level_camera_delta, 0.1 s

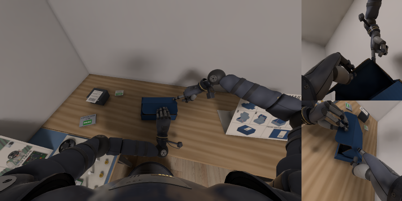R 248 521 387, 19 98 -7, -92 21 33, 0, tips 30 83 86, 27 146 94, 5 40 64, -9 38 59, -21 38 55. L 84 504 322, 0 8 100, -12 99 -8, 0, tips 15 -37 124, 21 -52 126, 4 -51 125, -13 -48 121, -27 -49 109. Base. Head -1 52. Camera 664, 0 79 61, 100 0 0

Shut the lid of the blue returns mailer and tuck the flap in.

R500500501t500500500i500500500m500500500r500500500l500500500 L500501501499500500500t500501500i499499500m500499500r500499500l500498500 B500500500
